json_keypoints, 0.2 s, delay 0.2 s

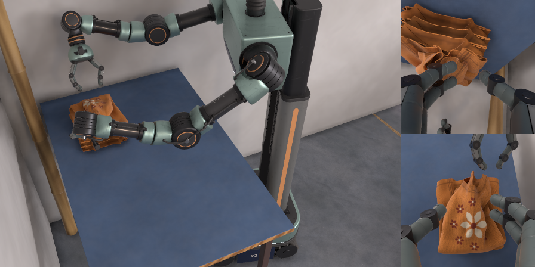R 651 -38 211, -18 61 -77, 96 29 0, 59, tips 0 -39 145, 12 38 147, -12 38 147. L 673 116 118, 14 -68 -72, 92 35 -16, 29, tips 0 24 146, 12 -23 147, -12 -23 147. Base. Camera 437 1337 1201, -11 -72 -68, -99 15 0
{"right": {"points": [672.4, -111.0, 303.8, 612.8, -49.5, 210.9, 688.9, -26.8, 211.0], "thumb": [0.0, -38.8, 145.3], "index": [11.5, 37.6, 146.5], "middle": [-11.5, 37.8, 146.6]}, "left": {"points": [656.3, 197.7, 205.0, 695.6, 125.1, 114.5, 650.1, 107.5, 122.3], "thumb": [0.0, 23.7, 145.6], "index": [11.5, -23.0, 146.9], "middle": [-11.5, -22.6, 146.6]}, "base": [0.0, 0.0, 0.000]}

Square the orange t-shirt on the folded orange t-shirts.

{"right": {"points": [672.4, -111.1, 303.8, 612.5, -49.5, 210.9, 689.2, -26.7, 211.0], "thumb": [0.0, -39.1, 145.3], "index": [11.5, 38.0, 146.6], "middle": [-11.5, 38.2, 146.7]}, "left": {"points": [658.9, 191.0, 198.0, 698.6, 118.6, 107.5, 652.7, 100.8, 115.2], "thumb": [0.0, 24.0, 145.7], "index": [11.5, -23.4, 147.0], "middle": [-11.5, -22.7, 147.2]}}
